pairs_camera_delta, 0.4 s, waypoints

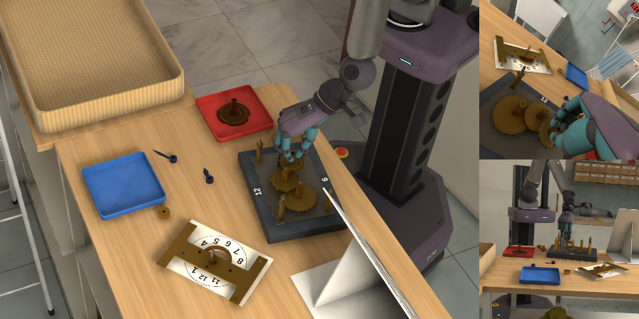R 116 -12 1736, -9 68 73, -96 14 -25, 4, tips 14 35 124, 24 54 125, 5 53 125, -10 43 56, -22 42 51. Camera 1363, 4 -67 -74

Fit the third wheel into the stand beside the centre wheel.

position x=+0 y=+8 z=+8 grip=-4 thumb thumb_x=-1 thumb_y=+11 thumb_z=-3 index index_x=-1 index_y=-4 index_z=-1 middle middle_x=+0 middle_y=-6 middle_z=-3 ring ring_x=+0 ring_y=+0 ring_z=+0 little little_x=+1 little_y=-1 little_z=+0
